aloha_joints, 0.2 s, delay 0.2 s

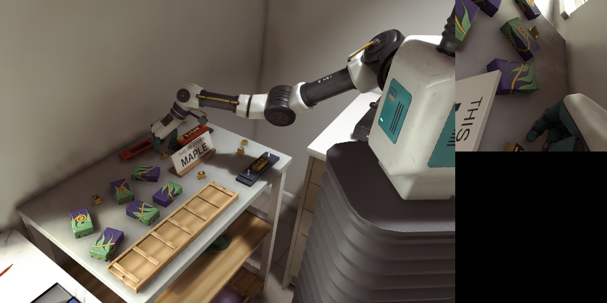R joints 38 28 51 46 -61 -62, 589 -456 902, 12 -18 -98, 82 57 0, 20, tips 15 22 124, 15 71 126, 6 43 74, -10 40 66, -22 39 59. Torso joints 462. Base. Camera 463 621 1654, -8 -81 -58, -100 7 4
[0.662, 0.484, 0.888, 0.802, -1.069, -1.077, 0.21, 0.015, 0.022, 0.124, 0.015, 0.071, 0.126, 0.006, 0.043, 0.074, -0.010, 0.040, 0.066, -0.022, 0.039, 0.059, 0.462, 0.000, 0.000, 0.000]

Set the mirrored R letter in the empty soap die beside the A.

[0.656, 0.478, 0.888, 0.790, -1.057, -1.075, 0.21, 0.015, 0.022, 0.124, 0.015, 0.071, 0.126, 0.006, 0.044, 0.075, -0.010, 0.040, 0.065, -0.021, 0.039, 0.060, 0.462, 0.000, 0.000, 0.000]
